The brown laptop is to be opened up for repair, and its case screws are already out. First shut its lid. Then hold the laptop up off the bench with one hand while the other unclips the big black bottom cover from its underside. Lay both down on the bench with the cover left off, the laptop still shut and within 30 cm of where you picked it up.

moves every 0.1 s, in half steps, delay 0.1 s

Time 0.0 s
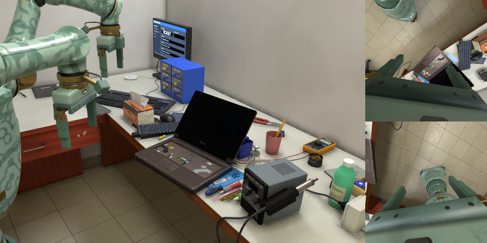C525 R444594434501600500473501404110e409540369 L444584536500600500527500596110e376523558

hold
R500502500 L500502500
R500510500e502508499 L500510500e502506496
R500520500e503518498 L500520500e500516493
R502530499e508528497 L502528499e501528494
R502538499e509534496 L502536499e502540499
R500544500e513540494 L500544500e504548502
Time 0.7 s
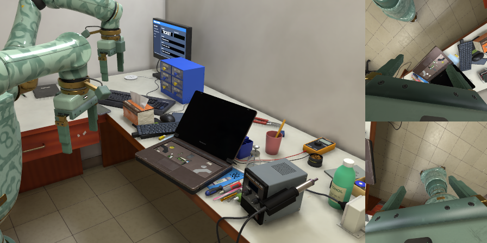C525 R444598433501600500473501404110e410544369 L445589536500600500527500596110e376527558

R500552500501500502500e514546493 L500552500501500502500e506556508
R500550500e514546493 L500550500e507558510
R499544498e513542494 L499544498e504558509
R499538498e514540495 L499538498e504560512
R497538499e514540495 L499538498e507568517
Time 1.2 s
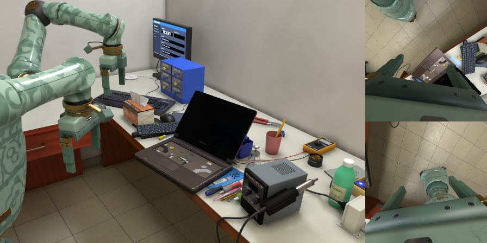C525 R444611433500600501473501404110e414556367 L445602536499600501527500596110e377542560

R500542500e515542494 L503544501e513568515
R500540500e515540497 L509546499501500504500e518554505
R500540500e517542496 L512550496502500506500e525544497
R499540498e517542496 L514550495502500506500e525540495
R500540500e517542496 L514552495501500504500e525538495
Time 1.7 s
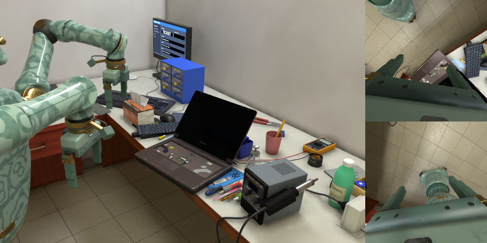C525 R444623433500600501473501404110e418567366 L447614535497600501527500596110e382557562

R498536501e515538497 L512546496501500504500e523536491
R498536501e515538497 L514548495502500506500e526536492
R499540498e517542496 L514552495502500506500e529538492
R499540498e518542495 L514552495502500506500e527538493
R499540498e517540496 L514550495502500506500e529538492
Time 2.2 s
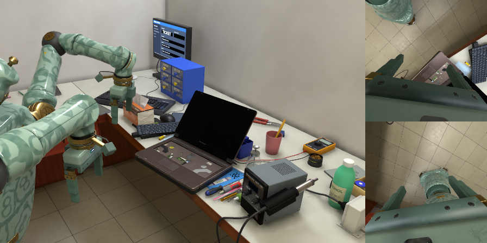C525 R444634433500600501473501404110e422578364 L451628534492600503527500596110e389568560

R498538501e518540497 L514550495502500506500e529538492
R498538501e518542497 L514552495502500506500e529538492
R498540501e518540497 L515552497502500506500e529538492
R497540499e518540497 L515552497502500506500e530538491
R497538499e519542496 L514554495502500506500e530540491
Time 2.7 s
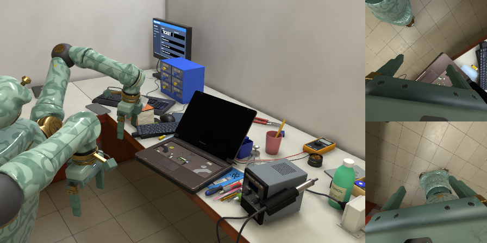C525 R444645433500600501473501404110e427589363 L455642533486599504527500596110e396578558

R497538499e519542496 L514554495502500506500e530540491
R498536501e518538497 L514550495502500506500e528538491
R497530499e516536499 L512542496502500506500e524536489
R497522499499500498500e513530498 L508530497501500504500e515530490
R497512499 L503518498e508520494
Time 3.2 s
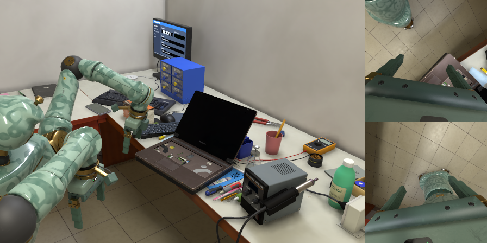C525 R444655433500600501473501404110e432600362 L459656532480598506527500596110e404589555

hold
R496500501 L498502501
hold
R500502500
hold
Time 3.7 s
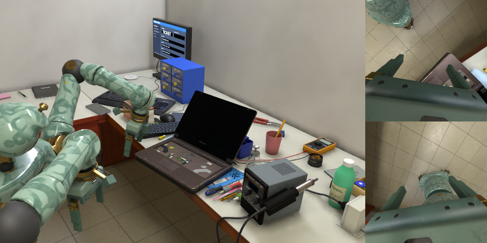C525 R443656433501600500473501404110e433602362 L460659532479598506527500596110e405591554

L501498502502500499500
L513496508504498495500
L530492516506496488500
L554484526511496480500
L574478536513494474500
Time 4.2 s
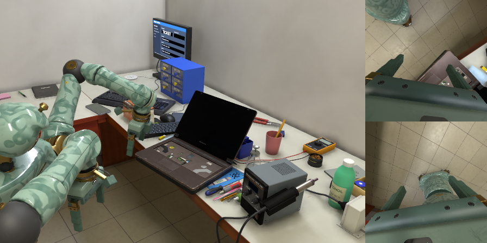C525 R444656433501600500473501404110e433602362 L463658533483598508525496597110e406591554

L584474541516492470500
L588472543518492466500
L590472545518492466500e525514507
L591468544517492464500
L592464538517496464500
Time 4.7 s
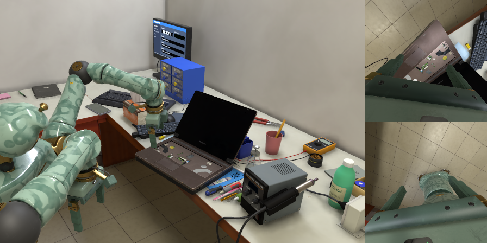C525 R444656433501600500473501404110e433602362 L485651544509597522515477596110e412593555

L595456532515500463500
L595454529514500461500
L595454529514502461500
L595452524513504462500
L593452518510506462500
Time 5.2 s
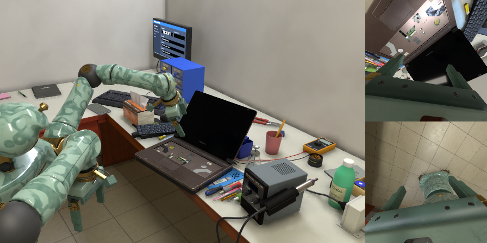C525 R444656433501600500473501404110e433602362 L510640553539586534503462592110e420595555

L592452514510506462500
L592452510509508460500
L588454505507510461500
L584456502503512462500
L582460502503514462500
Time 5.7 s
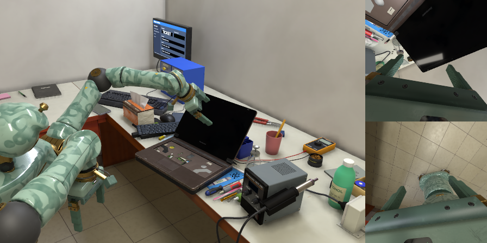C525 R444656433501600500473501404110e433602362 L535628556566565537494455589110e429599554

L576464501500514461500
L567468502497514461500
L558474506495514462500
L551478514494514463500
L541482520492514464500
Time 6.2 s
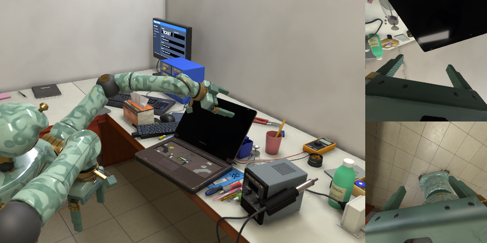C525 R444656433501600500473501404110e433602362 L555620557588539527490460591110e436605554

L529484531491512462500
L517486542491510462500
L503488557491510462500
L487488570491508462500
L469488582491506462500
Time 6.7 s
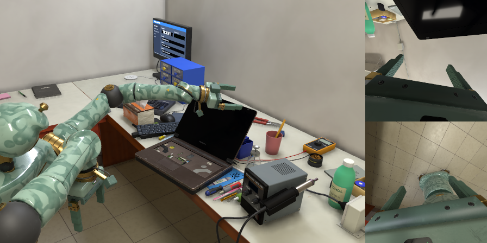C525 R444656433501600501473501404110e433602362 L562616567598510516487471595110e436619560

L457488588495504465500
L455490572499502474500
L460490552501502480500
L467490540501502484500
L470492540501500487500
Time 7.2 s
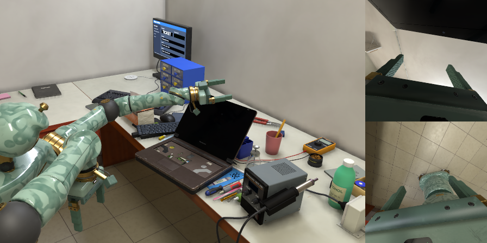C525 R444656434501600500473501404110e433602362 L554614586598484513484478596110e429637567

L464492539503502486500
L452492543505504487500
L445494548506504488500
L439494549508506490500
L424494552513510491500
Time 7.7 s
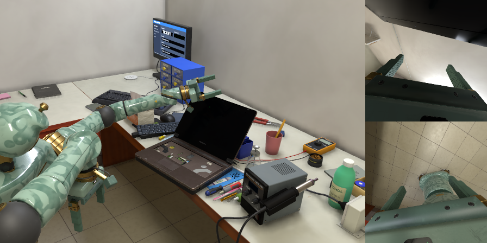C525 R444656433501600500473501404110e433602362 L545613596596473510483477596110e424645569

L416506551517516496500
L416524544516520506500
L428540530514522517500
L444554517510522525500
L460562508503520529500
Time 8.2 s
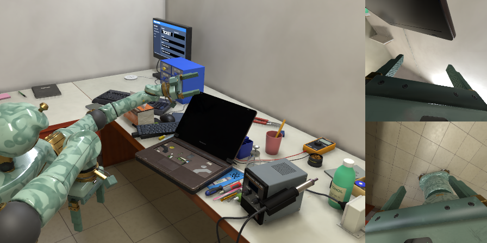C525 R444656434501600500473501404110e433602362 L525616610596471494496466594110e414649572

L467564508499518534500
L470564506498514536500
L473566504495510535500
L475566505492508535500
L475564505491508536500
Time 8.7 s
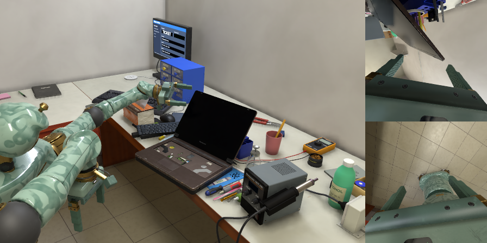C525 R444656433501600500473501404110e433602362 L514635612597503477523468592110e412646572

L476554504492506530500
L484538501495504521500
L491522501497502514500
hold
hold
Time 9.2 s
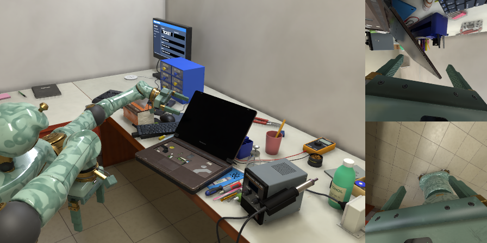C525 R444656433501600500473501404110e433602362 L509648613593524472533481592110e414644572

hold
hold
L513502494502502499500
L526504489
L540504484508504497500
L545504484513506494500
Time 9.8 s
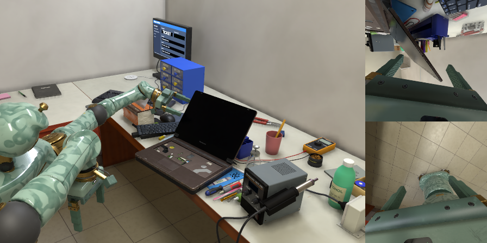C525 R444656433501600500473501404110e433602362 L512649612592525471534480592110e417643571

L539502485517506493500
L526502489520506494500
L511500495520506494500
L503500498520506494500
L500498500520504494500
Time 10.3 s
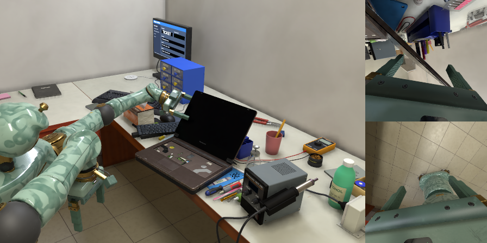C525 R444656433501600500473501404110e433602362 L521650609592524470537464586110e425642569

L499498498517504493500
L496496498516504491500
L495494496518504490500
L490490490517504486500
L486486483521504481500
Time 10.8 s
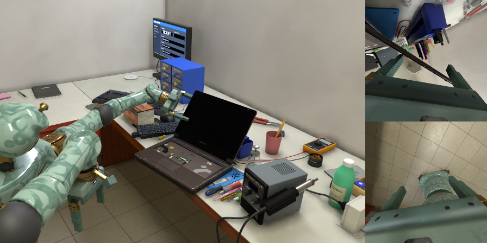C525 R444656434501600500473501404110e433602362 L520650608593522470538449577110e422642570

L485488481524504479500
R500500500 L488492479527502476500
R501500497 L494498477530500480500
L501504480529498482500
hold
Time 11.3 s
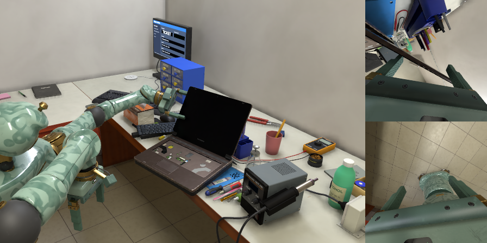C525 R443656434501600500473500404110e433602362 L515645606594511467533439572110e413646572

L511510488
L504504502529492490500
L501504509
L502504511
hold
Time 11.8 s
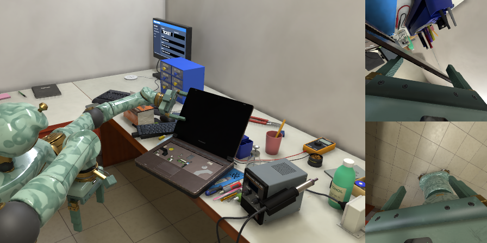C525 R443656433501600500473501404110e433602362 L516645602593509465533438572110e412647572

L501504512
L502506513532490490500
L503508518536490489500
L503510522543488488500
L505512525547484484500
L507514527552482484500
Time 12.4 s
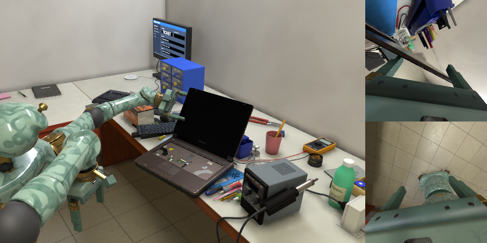C525 R443656433501600501473501404110e433602362 L516645602593509464533438571110e412647572

R500500500 L508516529555482484500
hold
hold
R502500503 L504516524
hold
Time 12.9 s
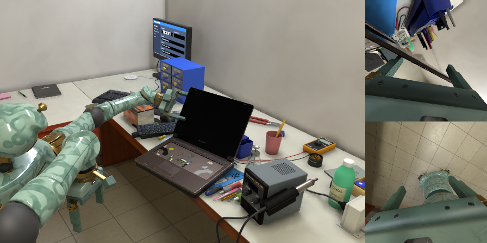C525 R443656433501600501473501404110e433602361 L516645603593511466533438571110e413646572

L500514522556486479500
L499514523559486476500
L499514523561486475500
L500516522563484476500
R502500506 L498516521561486475500
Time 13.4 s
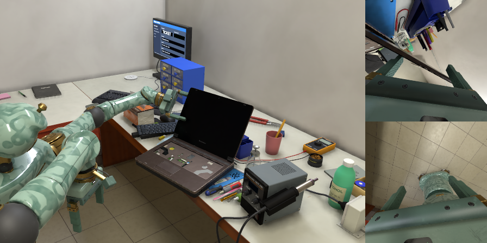C525 R443656433501600501473501404110e433602362 L516645603593511466533437571110e414646572

hold
hold
L495516513553488475500
hold
hold
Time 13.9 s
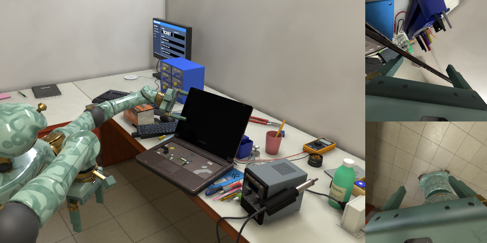C525 R443656433501600501473501404110e433602362 L517645604594513468532435569110e414646572

L491514511556490471500
L486512507559492466500
L480508499562494460500
L475506493566496455500
L470506489567494453500
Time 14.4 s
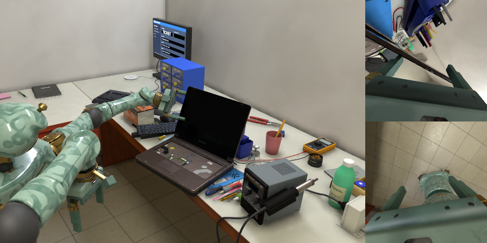C525 R443656433501600501473501404110e433602362 L515644602594507466529429564110e411648572

L472506488567492453500
L480508485569492452500
L483512483567492453500
L483514483563492454500
L482516481560492453500
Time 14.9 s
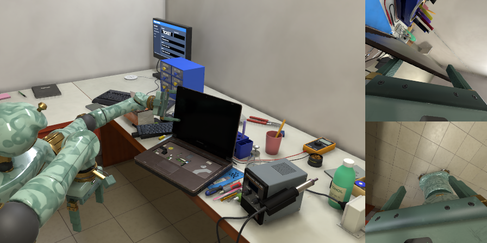C525 R443656433501600501473501404110e433602361 L506641595589491456513412545110e404655572

L482518481559492455500
L482520481554492455500
L482522481551492455500
L480524482547492455500
L486524487540492460500
